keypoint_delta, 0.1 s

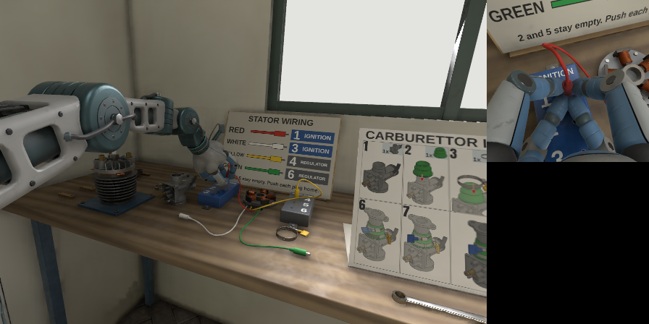R -50 249 765, 41 73 55, 26 48 -84, 9, tips 0 -19 157, 18 0 156, 0 10 154, -10 0 154. Base. Camera 316, 1 25 97, 100 -4 0

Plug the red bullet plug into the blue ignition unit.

R495513493512484507509477525t500509495i487500494m500492496r508500496 B500500500
